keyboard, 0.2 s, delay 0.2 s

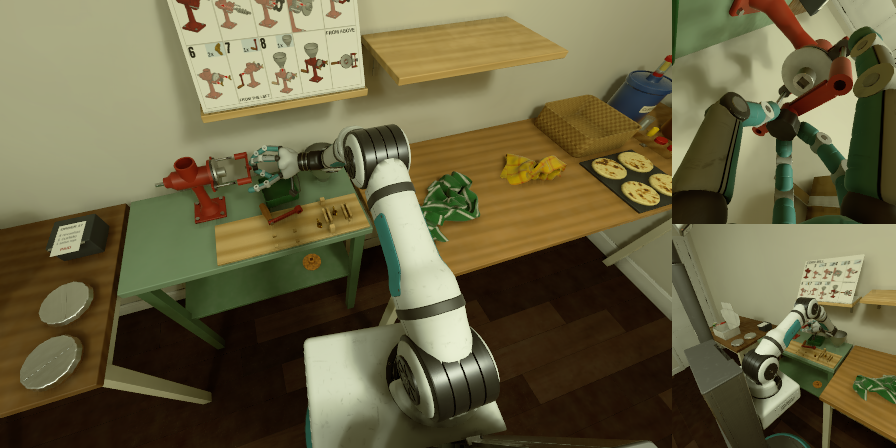R -262 633 697, -99 14 5, -13 -98 12, 25, tips 0 -21 146, 89 -29 145, 12 16 146, -11 16 146, -89 -29 145. Base. Head -9 54. Camera 789, 0 81 59, 100 0 0

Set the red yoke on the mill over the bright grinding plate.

> a4 s1 x15
